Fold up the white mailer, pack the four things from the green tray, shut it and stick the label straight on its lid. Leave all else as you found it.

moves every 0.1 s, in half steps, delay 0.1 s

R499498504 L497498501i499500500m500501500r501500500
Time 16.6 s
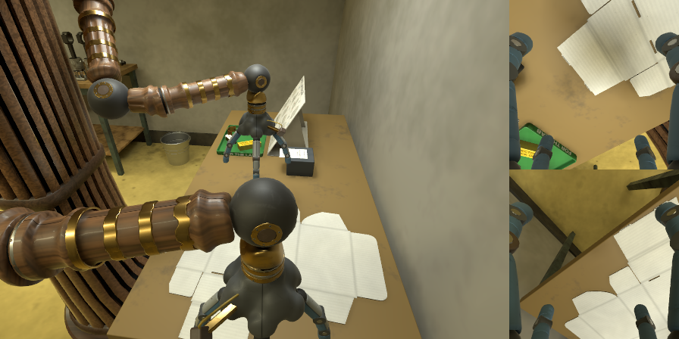C534 R502627310500600500502500600195t500390679i609500679m500609679r391500679e397562310 L499627459500600500499500400196t500610679i610500679m500390679r390500679e398563431

R510480529506500500500t500506500i494500500m500494500r506500500 Lt500494500i494500500m500506500r506500500
R530452573515500499500t500512500i489500500m500489500r511500500 Lt500488500i488500500m500512500r512500500
R543436603520500499500t500511500i489500500m500489500r511500500 Lt500489500i488500500m500512500r512500500
R544434610522500499500t500509500i489500500m500489500r511500500 L499500504t500491500i489500500m500511500r511500500
R544434610523500500500t500506500i489500500m500489500r511500500 Lt500494500i489500500m500511500r511500500
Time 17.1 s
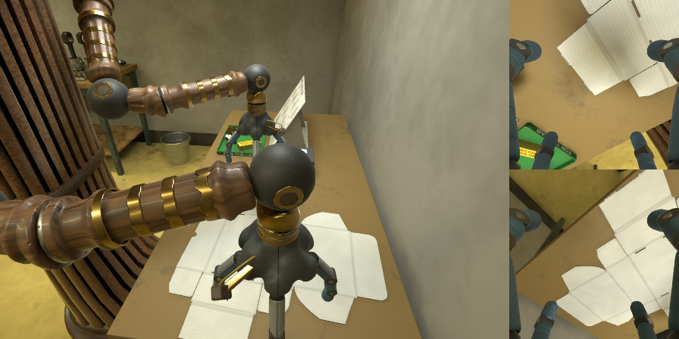C534 R509617327500599511502489599176t500402679i598500679m500598679r402500679e404561312 L499627458500600500499500400175t500598679i597500679m500403679r403500679e398562431

R543434608524500498500t500505500i489500500m500489500r511500500e560486516 Lt500495500i489500500m500511500r511500500
R544436606524500498500t500505500i489500500m500489500r511500500e558484517 Lt500494500i489500500m500511500r511500500
R544434606524500498500t500507500i489500500m500489500r511500500e560486522 Lt500493500i489500500m500511500r511500500
R545434608524500498500t500508500i489500500m500489500r511500500e560486527 Lt500492500i489500500m500511500r511500500
R544436610524500498500t500508500i489500500m500489500r511500500e560486529 Lt500492500i489500500m500511500r512500500
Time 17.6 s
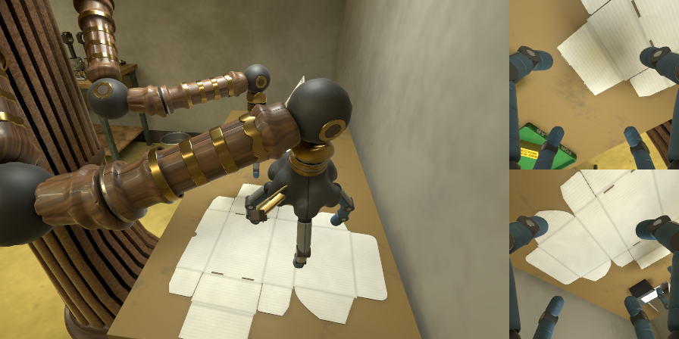C534 R521599357500595533502467595149t500412679i581500679m500581679r419500679e419558317 L499627458500600500499500400148t500587679i580500679m500420679r420500679e398562431

R544436610524500498500t500508500i489500500m500489500r511500500e559484530 Lt500491500i488500500m500512500r512500500
R543434608524500498500t500509500i489500500m500489500r511500500e558484532 Lt500491500i488500500m500512500r512500500
R544434606524500498500t500509500i488500500m500488500r512500500e558482534 Lt500491500i488500500m500512500r512500500
R543436608524500498500t500509500i488500500m500488500r512500500e556482538 Lt500491500i488500500m500512500r512500500
R532452580518500498500t500510500i488500500m500488500r512500500 Lt500490500i488500500m500512500r512500500
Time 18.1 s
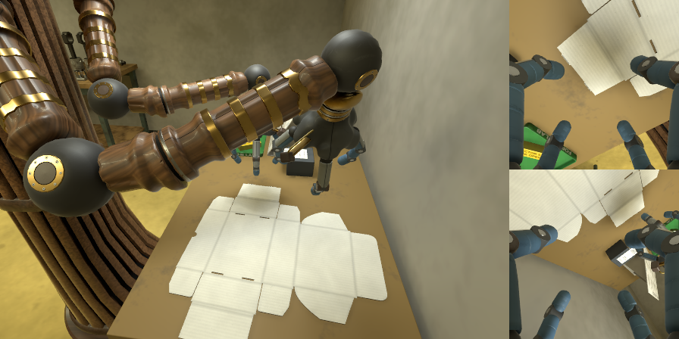C534 R533581388500585552502448585118t500426679i564500679m500564679r436500679e435554326 L499627459500600500499500400117t500574679i563500679m500437679r437500679e398563431

R513478535t500511500i487500500m500487500r513500500 Lt500488500i488500500m500512500r512500500
Rt500512500i488500500m500488500r512500500 Lt500488500i489500500m500511500r506500500
R496500499t500512500i494500500m500494500r506500500 Lt500488500i494500500m500506500r506500500
Rt500513500i496500500m500496500r504500500 Lt500487500i496500500m500504500r504500500
Rt500502499i497500499m500497499r503500499 Lt500496499i494500499m500506499r506500499
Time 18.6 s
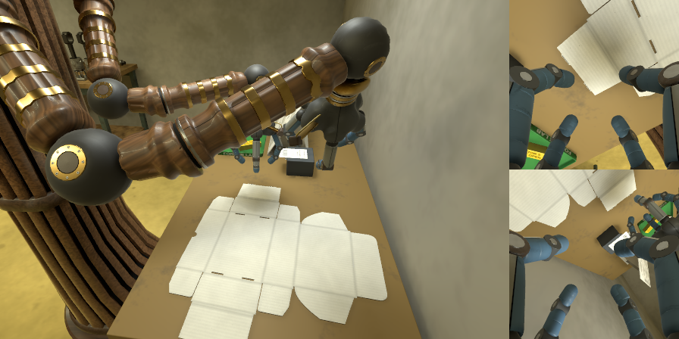C534 R536577395501582557501443582085t500444679i549500679m500549679r451500679e440552330 L499627458500600500499500400084t500555679i548500679m500452679r450500679e398562431

Rt500507498i486500496m500486496r514500496 Lt500489496i481500494m500519494r520500494
R496498505t500504500i499500500m500499500r501500500 L498498506t500496500i501500500m500499500r501500500
Lt500492499i494500498m500506498r507500498
Rt500499500i504500501m500504501r496500501 Lt500501502i510500503m500490503r491500503
Rt500502500i503500500m500503500r497500500
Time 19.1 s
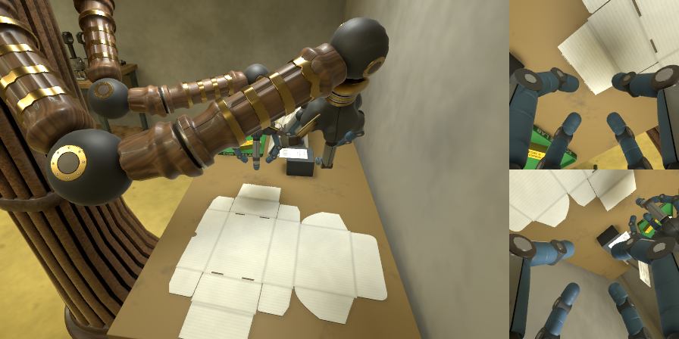C534 R536577395501582557501443582073t500452679i545500679m500545679r455500679e440552330 L499627459500600500499500400064t500544678i540500677m500460677r460500677e398563431

Rt500502500
hold
L499498502
L503496503499502497500r499500500
L508492503
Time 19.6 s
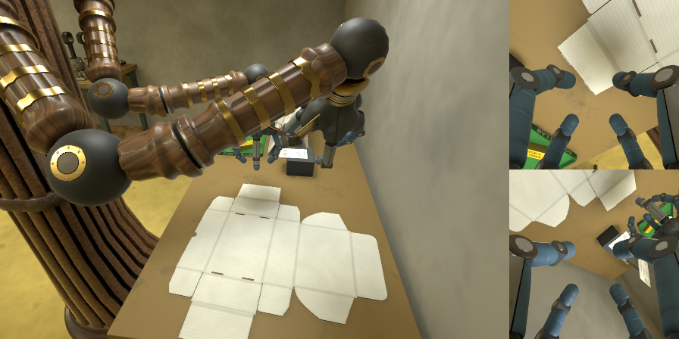C534 R536577395501582557501443582074t500453679i547500678m500547678r453500678e440552330 L499627459500600500498500400074t500546679i546500679m500454679r454500679e398562431

L512488502499504497500
L517484500500506496500
L523482502498508493500
L527478502498510493500e521502508
L529474502498510493500e524502509
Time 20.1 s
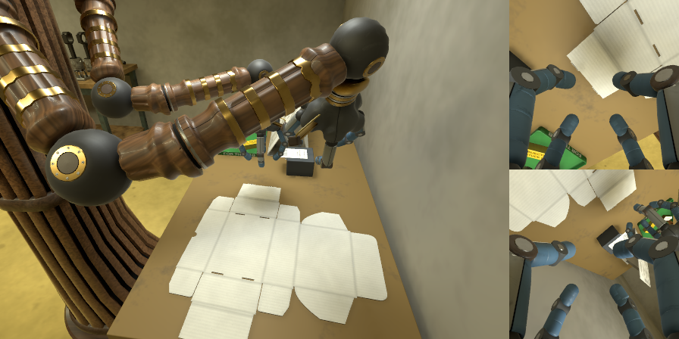C534 R536577395501582557501443582074t500453679i547500678m500547679r453500678e440552330 L504623459504600499493499400074t500547679i547500679m500453679r453500679e400562431

L533470502497512490500e524500509
L538466501498512489500e526498510
L542464503498514489500e530498511
L544460503498516489500e532498512
L545456504499518487500e532498512
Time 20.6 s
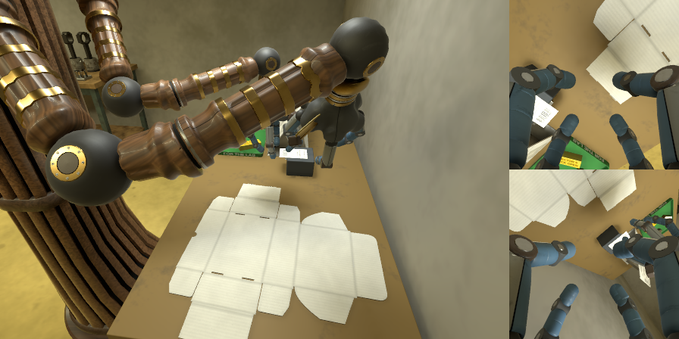C534 R536577395501582557501443582074t500453679i547500678m500547679r453500678e440552330 L516615459513599497480499402074t500547679i547500679m500453679r453500679e406562434

L548452503499520485500e533498514
L550450504502520484500e534498517
L551448506502522484500e536498518
L551444506502524484500e537500520
L553440507503524482500e538500523
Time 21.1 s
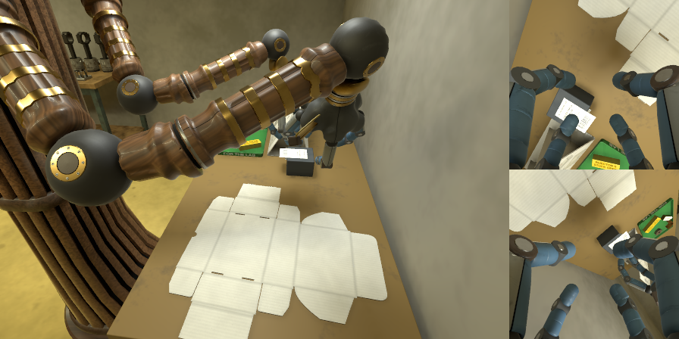C534 R536577395501582557501443582074t500453679i547500678m500547679r453500678e440552330 L530601459525597494461504408074t500547679i547500679m500453679r453500679e415562438

L551438506504526482500e538498523
L549438505507528481500e538498525
L549436505507530481500e537500527
L548436507508530479500e540500530
L546436508510530480500e538500531
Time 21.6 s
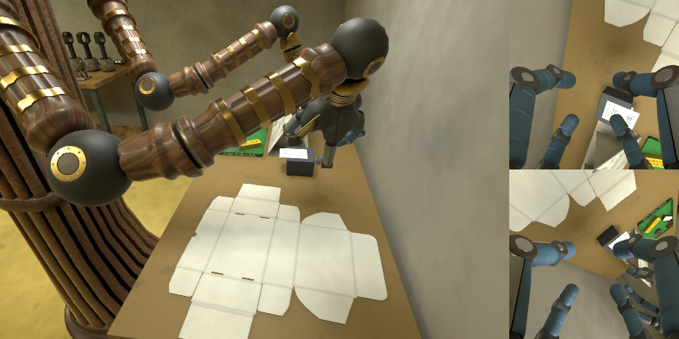C534 R536577395501582557501443582074t500453679i547500678m500547679r453500678e440553330 L546584460538592492440518422074t500547679i547500679m500453679r453500679e425562444

L542436507513532481500e538498535
L538438506515534482500e537500537
L537440505516534480500e535502538
L535442504516536480500e535502538
L531444503517536483500e534500540
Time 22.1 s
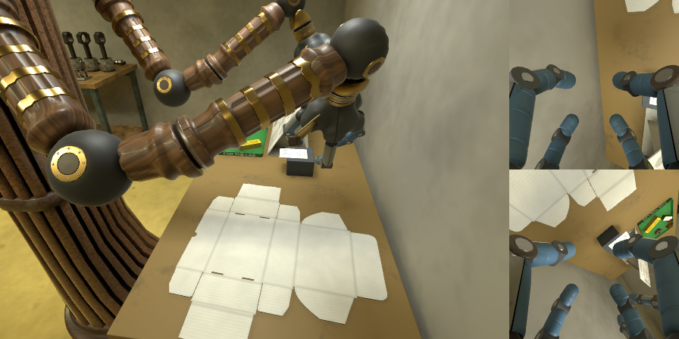C534 R536577395501582557501443582074t500453679i547500678m500547679r453500678e440553330 L558567462550586491424539449074t500547679i547500679m500453679r453500679e434562454

L527450502521536484500e533500544
L523454500523538483500e530502545
L519460501523538485500e528502546
L517466500525538486500e527502548
L513472500526538488500e526502550
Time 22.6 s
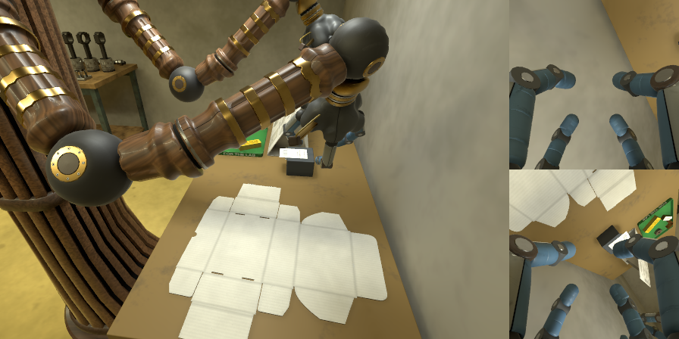C534 R536577395501582557501443582074t500453679i547500678m500547679r453500678e440553330 L566554461558581490419557489074t500547679i547500679m500453679r453500679e442563466

L509480499526540488500e524504550
L507486498527540491500e522502551
L503494497529540491500e519502552
L499500497528540493500e517502553
L496508499527540495500e515504552
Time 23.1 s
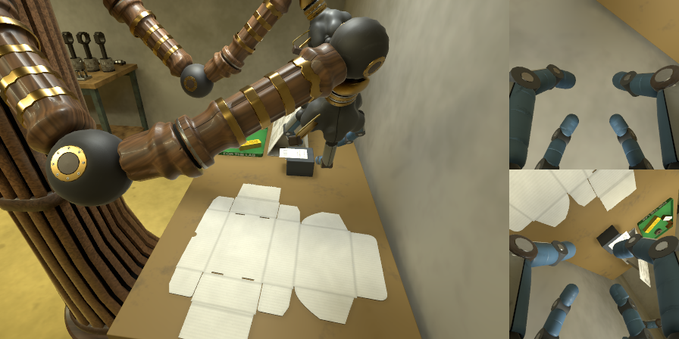C534 R536577395501582557501443582074t500453679i547500678m500547679r453500678e440553330 L568551460561578489429560535074t500547679i547500679m500453679r453500679e448564480

L497512497527540495500e515502552
L496514494525540496500e515500552
L495510492520538497500e515496552
L497506490516538497500e517492551
L498502489511536498500e521486553
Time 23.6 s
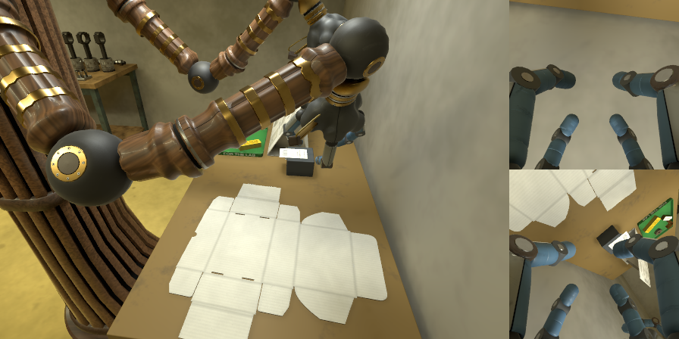C534 R536577395501582557501443582074t500453679i547500678m500547679r453500678e440553330 L568554457559579486451549572074t500547679i547500679m500453679r453500679e451565494

L498498489507534498500e523482553
L498494489504534500500e524480556
L497490490503532499500e526476557
L495490492500530500500e523474558
L493492495497528503500e522472557
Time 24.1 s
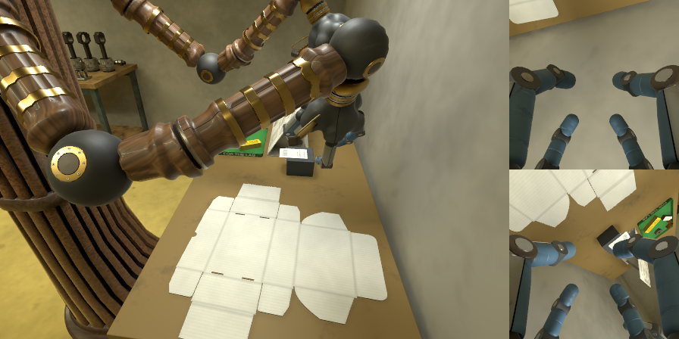C534 R536577395501582557501443582074t500453679i547500678m500547679r453500678e440553330 L567554453554580474477544587074t500547679i547500679m500453679r453500679e456561510

L489494500497526503500e519470558
L487498506496524505500e518470562
L485504512495522507500e514470561
L484506515495522507500e512472560
L480510518497520508500e508472558
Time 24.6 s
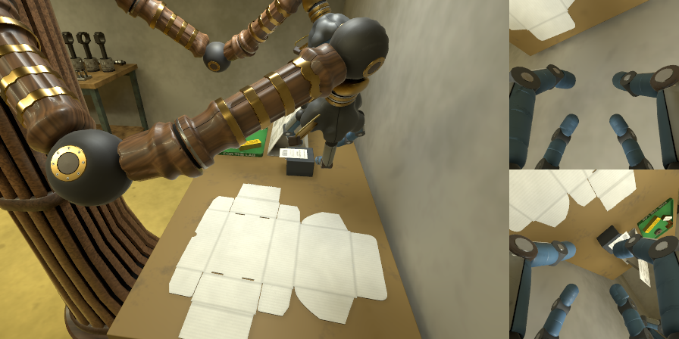C534 R536577395501582557501443582074t500453679i547500678m500547679r453500678e440553330 L564555453543582461496544590074t500547679i547500679m500453679r453500679e459554526

L478512524497518509500e506472558
L477514528497516509500e503472556
L476518530496514511500e501472554
L476520531496514511500e500472551
L474520535498512512500e499474549
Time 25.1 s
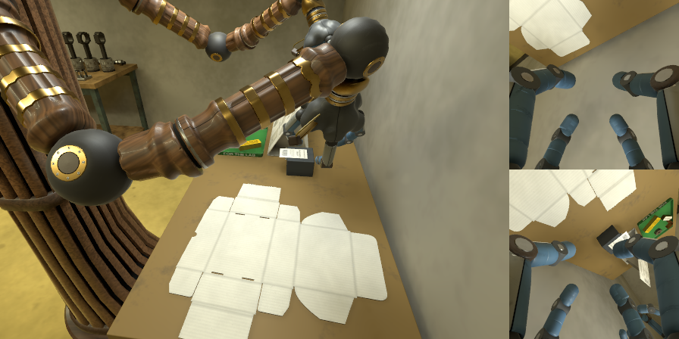C534 R536577395501582557501443582074t500453679i547500678m500547679r453500678e440553330 L558560459530584454506547588074t500547679i547500679m500453679r453500679e459548543

L474522535498510512500e498474546
L474522535495508513500e494476545
L473520537495508513500e493478542
L473520537496508511500e492480538
L473520537496506511500e493480536
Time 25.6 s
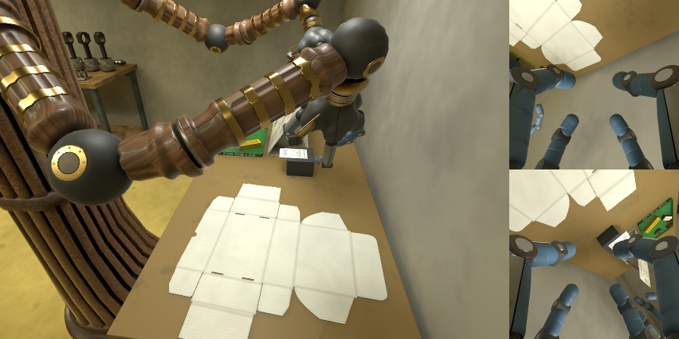C534 R536577395501582557501443582074t500453679i547500678m500547679r453500678e440553330 L551567468516584449509550586074t500547679i547500679m500453679r453500679e456543557

L476518536496504511500e492480533
L477518534496502511500e493480530
L477516532498502510500e492482527
L478514530498502510500e494484523
L479514528497502509500e494486521
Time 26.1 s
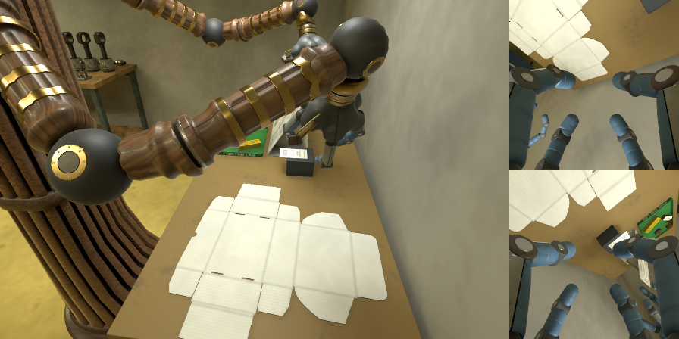C534 R536577396501582557501443582074t500453679i547500678m500547679r453500678e440553330 L544573477507584446506554584074t500547679i547500679m500453679r453500679e452539567

L482512525497502508500e493488519
L485508524498500506500e496488516
L484508520498500506500e498490512
L486506516498500506500e499492508
L489506513498500506500e500492504
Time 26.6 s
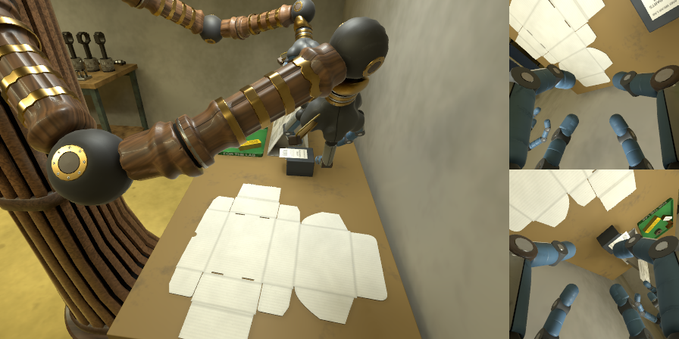C534 R536577396501582557501443582074t500453679i547500678m500547679r453500678e440553330 L540576484501583444503556583074t500547679i547500679m500453679r453500679e449536574

L491504512e501494503
L493502508499500502500e502496501
hold
L496498500
hold
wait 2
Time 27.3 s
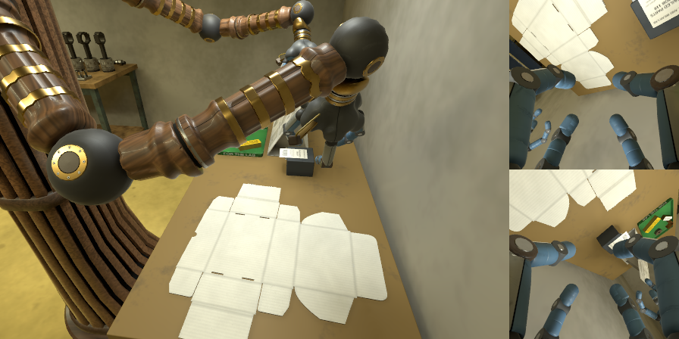C534 R536577396501582557501443582074t500453679i547500678m500547679r453500678e440553330 L538577486499582443501557582074t500547679i547500679m500453679r453500679e447535576

hold
L496498499
L497498497
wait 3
B497498497
B487491487
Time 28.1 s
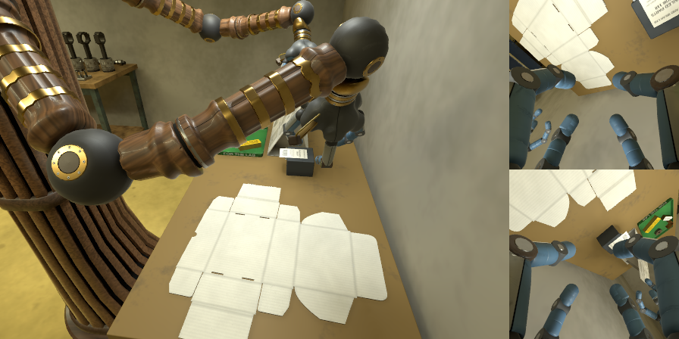C534 R536577396501582557501443582074t500453679i547500678m500547679r453500678e440553330 L538577485499582443501557582074t500547679i547500679m500453679r453500679e447535576

B474482474
B463475463
L484488486 B457472458
B457473457
B464477464
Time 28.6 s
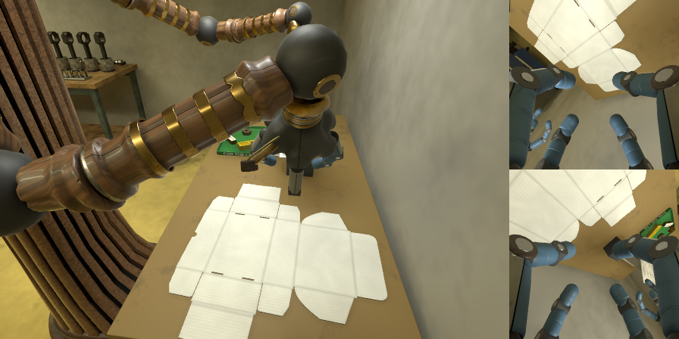C534 R515577367507582556510443582074t500454679i547500678m500547679r453500678e411553311 L526577456493582443510557581074t500547679i547500679m500453679r453500679e445535556

R508502514500500500500 B476485476
B490494490
hold
hold
hold
